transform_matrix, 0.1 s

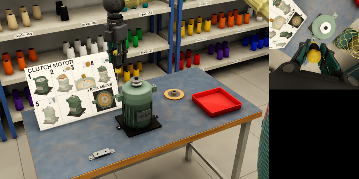R 797 64 359, 0 0 -100, -100 -6 0, 31. Base. Camera -16 837 882, 59 -63 -52, -74 -67 -3
matrix: 0.056 -0.998 0.001 0.797 -0.998 -0.056 0.000 0.064 0.000 -0.001 -1.000 0.359; gripper: 0.031
base: 0.000 0.000 0.000

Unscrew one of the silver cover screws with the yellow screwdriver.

matrix: 0.048 -0.999 0.001 0.798 -0.999 -0.048 0.000 0.063 0.000 -0.001 -1.000 0.357; gripper: 0.000
